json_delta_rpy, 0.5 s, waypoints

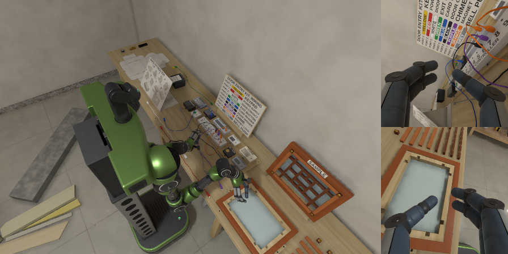R 434 -425 221, -4 -74 -68, -92 -23 31, 21, tips 0 -20 146, 12 19 146, -12 19 146. L 473 87 192, 92 39 -8, 0 -20 -98, 22, tips 0 21 145, 12 -19 147, -12 -19 147. Base. Camera -30 -606 1360, 33 52 -79, 85 -53 0

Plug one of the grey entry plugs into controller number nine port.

{"right": {"position": {"x": -0.3, "y": -0.2, "z": 0.0}, "rotation": {"roll": -0.1, "pitch": 0.0, "yaw": 0.0}, "thumb": {"thumb_x": 0.0, "thumb_y": -0.3, "thumb_z": -0.8}, "index": {"index_x": 0.0, "index_y": 0.2, "index_z": 0.0}, "middle": {"middle_x": 0.0, "middle_y": 0.6, "middle_z": 0.0}}, "left": {"position": {"x": 9.6, "y": 36.4, "z": 9.2}, "rotation": {"roll": -27.4, "pitch": -2.8, "yaw": 25.9}, "thumb": {"thumb_x": 0.0, "thumb_y": 0.6, "thumb_z": 0.5}, "index": {"index_x": 0.0, "index_y": 0.3, "index_z": 0.0}, "middle": {"middle_x": 0.0, "middle_y": -0.2, "middle_z": 0.0}}, "base": {"forward": 0.1, "left": 0.1, "turn_left": 0.0}}
